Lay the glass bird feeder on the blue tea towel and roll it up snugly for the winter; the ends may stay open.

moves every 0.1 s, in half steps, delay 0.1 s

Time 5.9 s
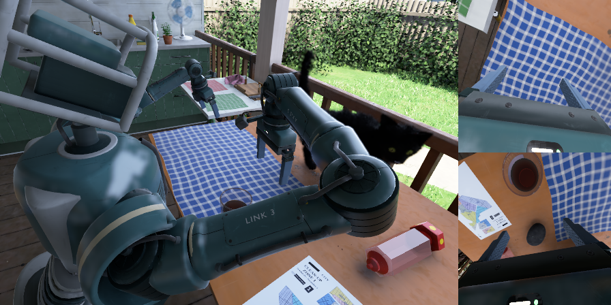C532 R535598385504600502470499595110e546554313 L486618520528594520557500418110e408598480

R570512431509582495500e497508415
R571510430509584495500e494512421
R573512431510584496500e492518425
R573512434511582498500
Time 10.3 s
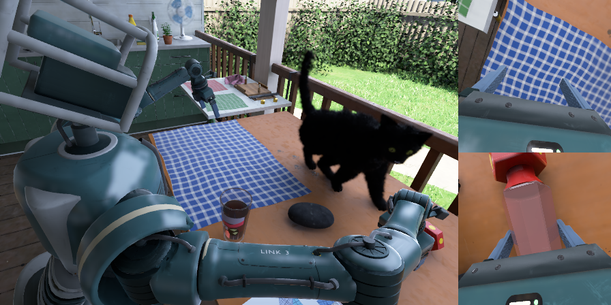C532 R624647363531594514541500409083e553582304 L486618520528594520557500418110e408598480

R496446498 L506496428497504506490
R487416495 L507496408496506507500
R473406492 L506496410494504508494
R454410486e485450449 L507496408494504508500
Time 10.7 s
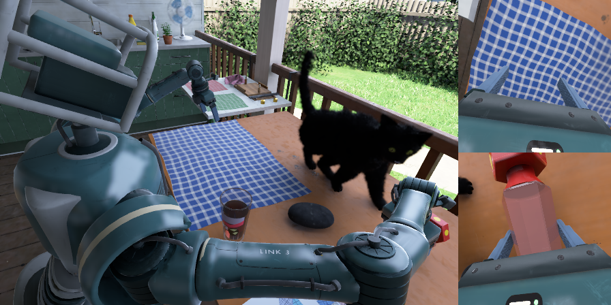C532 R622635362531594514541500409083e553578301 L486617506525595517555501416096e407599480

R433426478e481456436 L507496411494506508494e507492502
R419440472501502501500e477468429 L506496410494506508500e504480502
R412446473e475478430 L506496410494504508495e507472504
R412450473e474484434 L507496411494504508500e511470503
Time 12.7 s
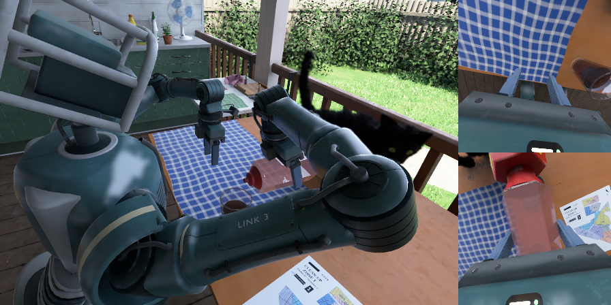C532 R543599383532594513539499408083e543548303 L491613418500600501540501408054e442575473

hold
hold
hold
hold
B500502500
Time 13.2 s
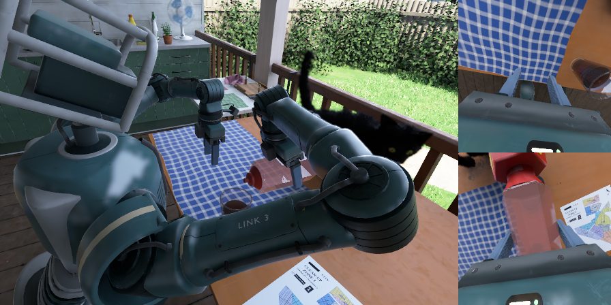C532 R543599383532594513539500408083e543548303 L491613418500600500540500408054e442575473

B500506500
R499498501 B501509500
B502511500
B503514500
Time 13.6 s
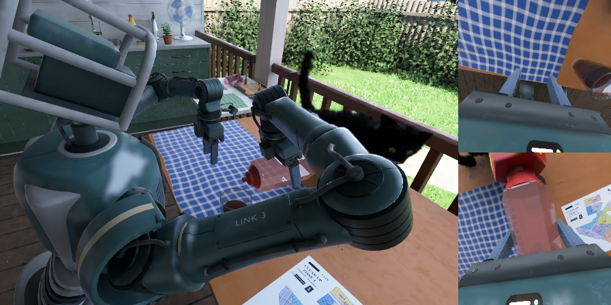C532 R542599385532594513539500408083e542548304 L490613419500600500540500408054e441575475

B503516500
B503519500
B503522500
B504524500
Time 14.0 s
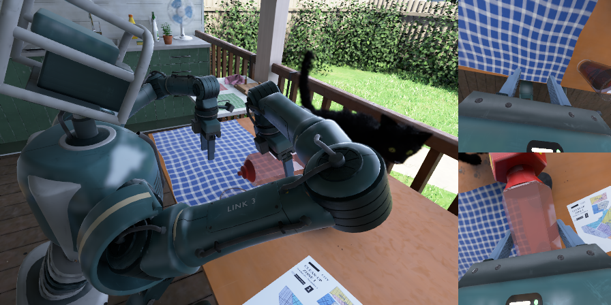C532 R539599391532594513539500408083e539548310 L488613425500600500540500408054e439575481

B505526500
B505528500
B505530500
B505532500
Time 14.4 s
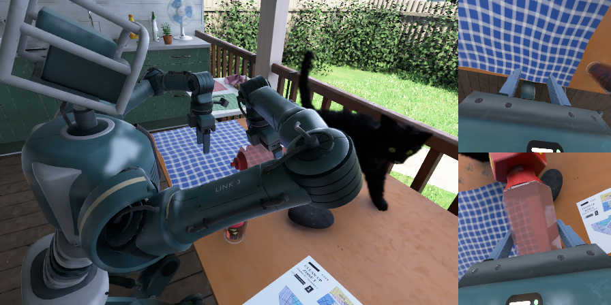C532 R535599401532594513539500408083e534548320 L483613435500600500540500408054e434575491

B506534500
B506536500
B506537500
B507538500
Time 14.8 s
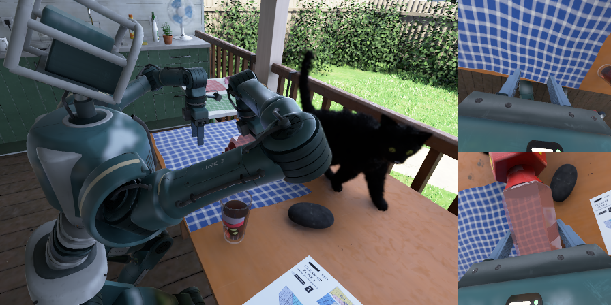C532 R529599414532594513539500408083e528548333 L477613448500600500540500408054e428575503

B507539500
B507540500
B507541501
B507541501
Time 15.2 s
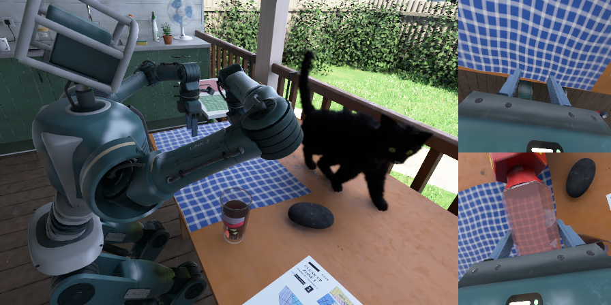C532 R522599429532594513539500408083e521548348 L470613463500600500540500408054e421575518

B507541500
B507542500
B507542500
B507541500
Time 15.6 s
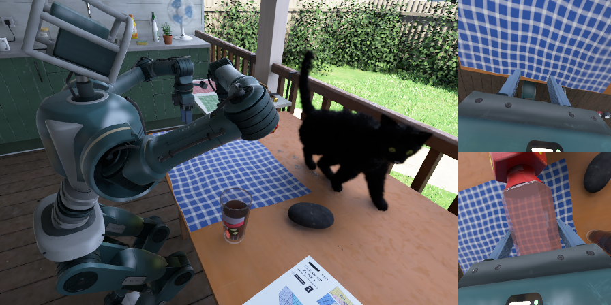C532 R514599445532594513540500408083e514548364 L462613479500600500540500408054e413575534

B507540500
B507540500
B506539500
B506537500
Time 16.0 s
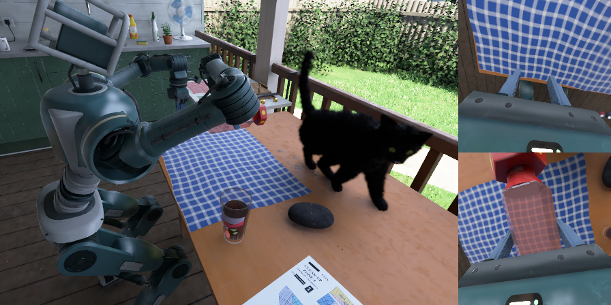C532 R507599461532594513540500408083e506548380 L455613495500600500540500408054e406575550

B506536500
B506535500
B506533500
B506531500
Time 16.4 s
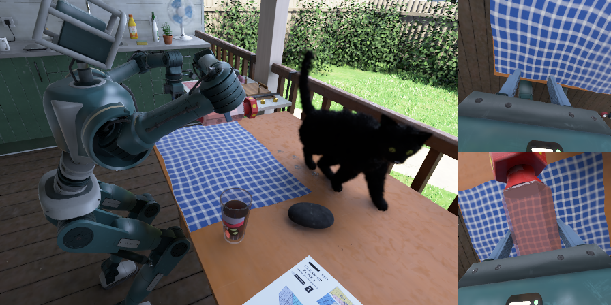C532 R500599475532594513540500408083e499548394 L448613509500600500540500408054e399575564

B505530500
B504528500
B504525500
B504522500
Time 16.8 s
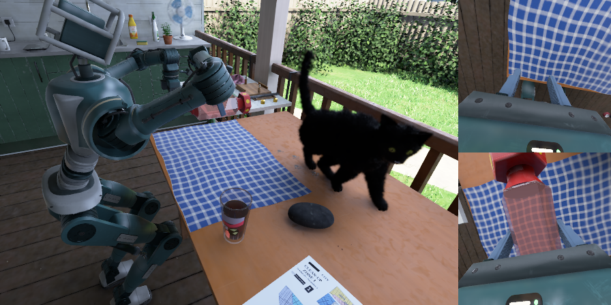C532 R494599486532594513540500408083e494548406 L442613521500600500540500408054e393575576

B504520500
B503518500
B503516500
B502513500
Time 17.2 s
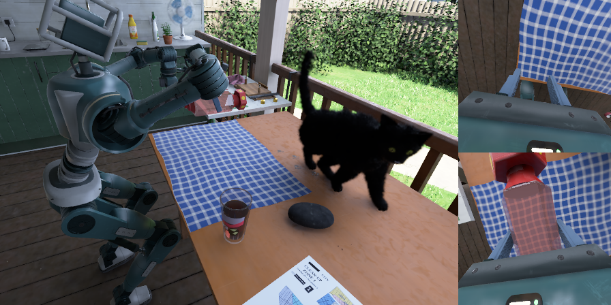C532 R491599494532594513540500408083e490548414 L439613529500600500540500408054e390575584

B502510500
B501507500
hold
hold
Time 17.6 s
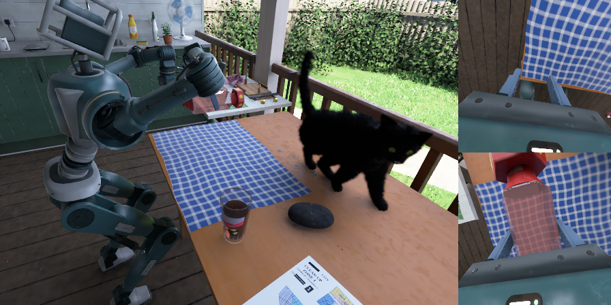C532 R489599499532594513540500408083e488548418 L437613533500600500540500408054e388575588

hold
R499540499 L499510499
R497580500 L499522499
R496602498 L500528497
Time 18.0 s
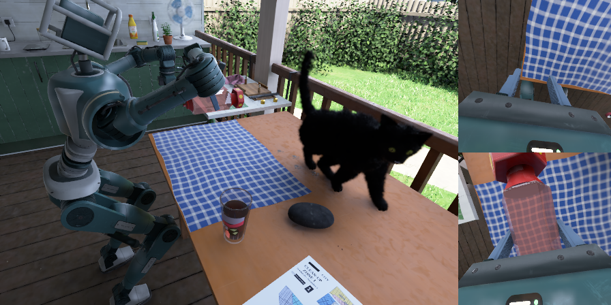C532 R488602499532594514539500408083e489549418 L437613533500600500540500408054e388576588

R496598498 L500528497
R493598498e517534515 L500528497
R494598500501498501500e514534517 L499528499
R496596498 L499526499
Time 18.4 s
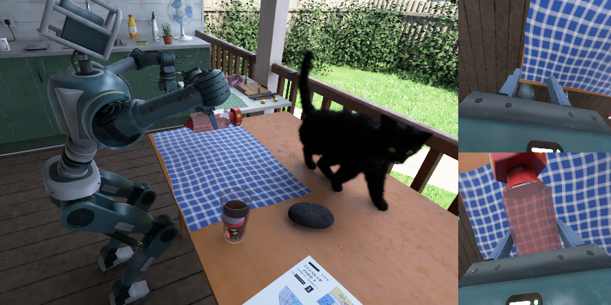C532 R488623499532594513539500408083e493557421 L437619532500600500540500408054e388579588

R497588497 L500526497
R499572499 L500526497
R500552500 L499528496
R500530500 L497526497
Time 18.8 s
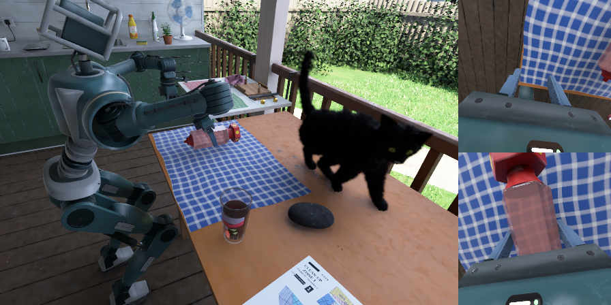C532 R488642498531594514540500408083e496565425 L437625532500600500540500408054e388582589

R500516500500500500523 L500526497
R500506500 L500528497
L500526497
L499516499
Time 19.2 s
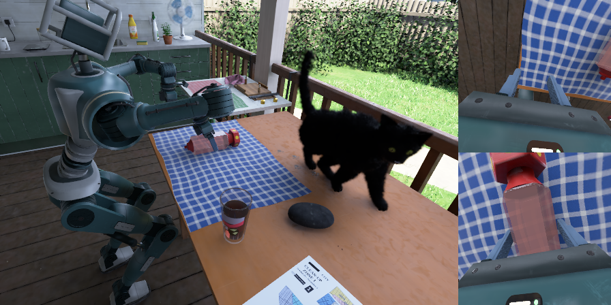C532 R488647499531594514540501408093e497568426 L436631531500600500540500408054e388585589

hold
hold
hold
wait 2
R500454500500500500497e492470491 L500506500
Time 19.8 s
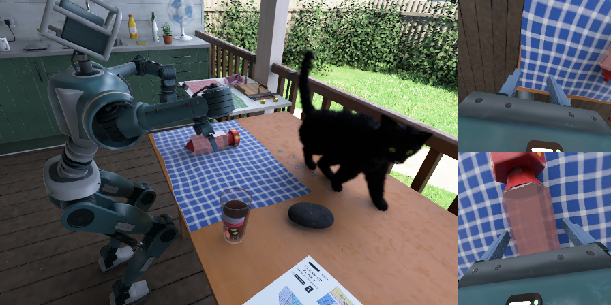C532 R488647498531594514540501408106e497568426 L436633531500600500540500408054e388586589

R501410504500500500486 L500514500
R504394519 L500518500
R509414538499500499488 L500518500
R515452571500500497500 L501516501
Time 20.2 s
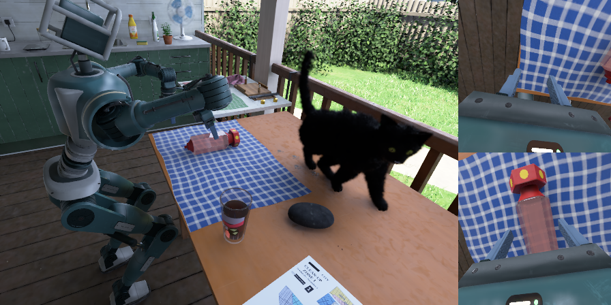C532 R488630501531594514540501408088e494561423 L436635531500600500540500408054e388587589

R518486598502500493492 L499516501
R522508608502500493500 L499518501501500501500
R522510611503500494491e481510600 L500518500
R521512610503500494500 L501516499
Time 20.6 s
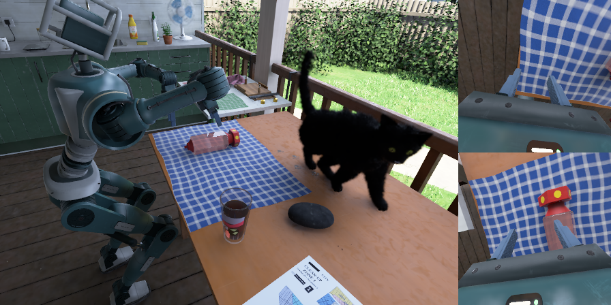C532 R492627520535593515540499408072e492559439 L436639531499600501540501408054e387589589

R522514611503500494492 L500516500
R524514610504500493500 L501518501501498499500
R522518608504500493495 L500518500
R517534597503500494500 L500518500
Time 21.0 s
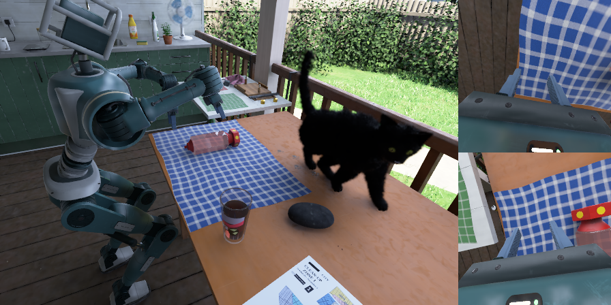C532 R496629543538591516540500408055e487563459 L437643531500600501541501409054e388591589

R510554581504500496500 L499518501
R504576554 L500516500
R499584528504498499500 L500516500
R497568511 L500522500
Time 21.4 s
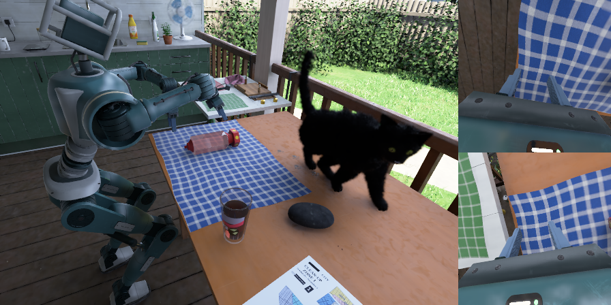C532 R498641558539590518540500408054e479574474 L436646531500600501541501409054e387593589

R500542503 L500524500501500501500
R499520501 L500516500
hold
hold
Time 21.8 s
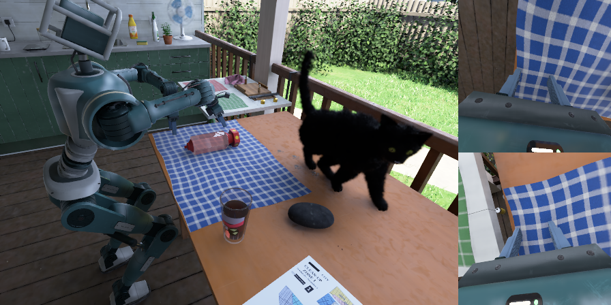C532 R498649559539590519540502408054e479580476 L436650531499600502541502409054e388595588

hold
R501500499
R503504500 L500504500
R504506502 L500506500
R503510503 L499508501
R503508503 L500508500
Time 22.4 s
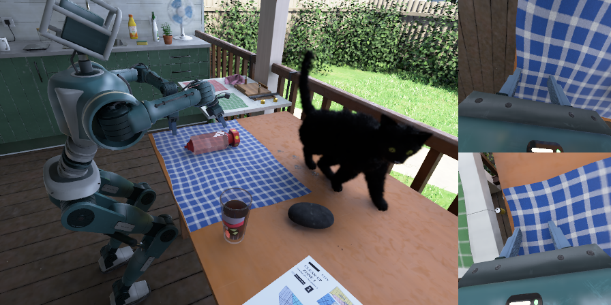C532 R498649559540590519540502408054e479580476 L436651531499600502541502409054e388595588

R503508500 L500508500
R503510500 L500508500
R504512502 L500510500
L500510500
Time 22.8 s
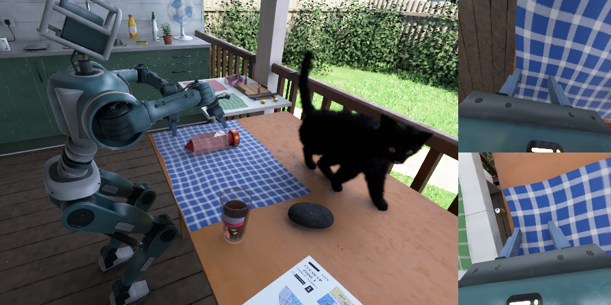C532 R499650559540590519540502408054e479581477 L436652531499600502541502409054e388596588

L500510500
R501510499500500500490 L500510500500500500490
R503510494 L503510497
R506512492501500501490 L506508492499500501490
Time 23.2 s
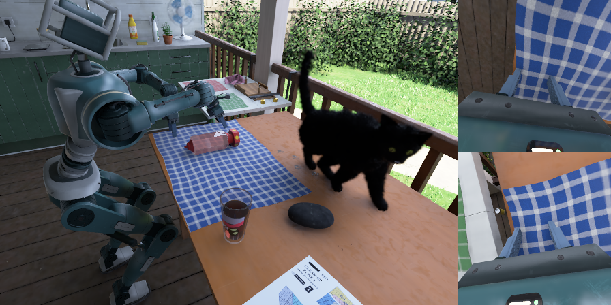C532 R499650559540590519540501408051e478581477 L436653531500600502540502409054e387596588

R506512489500500503490 L506508489500500503490
R507512487499500501490 L505508487500500500490
R507512487499500501490 L505508487500500500490
R508512485499500501490 L505508487499500501490
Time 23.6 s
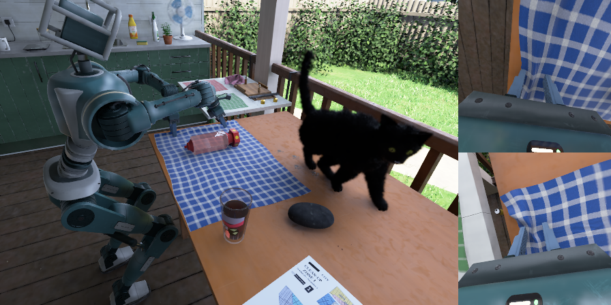C532 R500650558540590519540502408031e480581475 L438653529500600502540502409034e390597587

R508512485499500501490 L505508487499500501490
R508512485500502500490 L505508487499500501490
R509512486500502500492 L503508486499500501490
R509512486499500501494 L503508486499500501493
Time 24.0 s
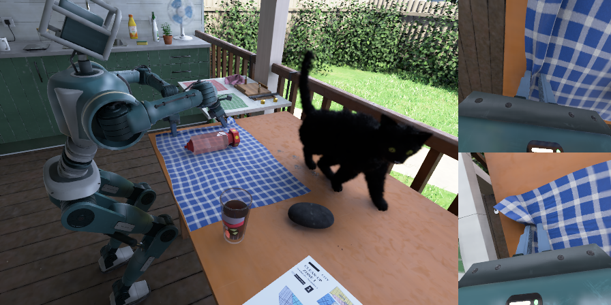C532 R501650555540589520540502408012e482580473 L439653527500600502541502409015e392597586

R506512489 L502508490500500500494
hold
L500510497
hold
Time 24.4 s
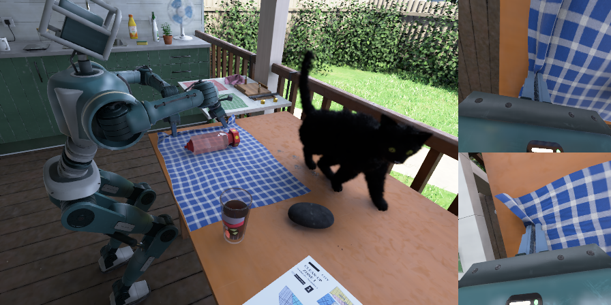C532 R502650554540589520540503409006e483579471 L439653525500600502541502409005e393597585

hold
L499510499499500501490
R503508492494502500500 L499504496
R508480476487502498500 L505474485490502498500
R512448461480500494490 L512440466482502495500
